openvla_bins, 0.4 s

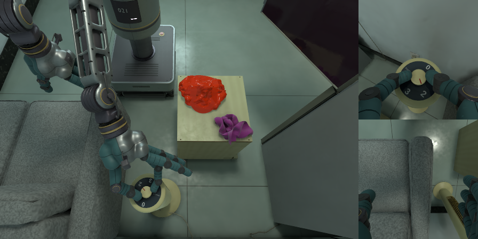R -449 -135 826, -1 39 92, 100 1 0, 202, tips 0 -119 232, 37 116 235, 0 116 235, -37 116 235. L -120 246 673, 32 88 34, -90 39 -17, 31, tips 0 32 231, 37 -158 211, 0 -27 234, -37 -160 211. Camera 1550, 1 -39 -92

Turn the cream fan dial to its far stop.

128 128 128 128 128 128 255 128 128 128 128 128 128 128 128 128 128 128 128 129 128 129 134 148 179 18 128 122 125 128 137 134 128 135 125 128 138 135
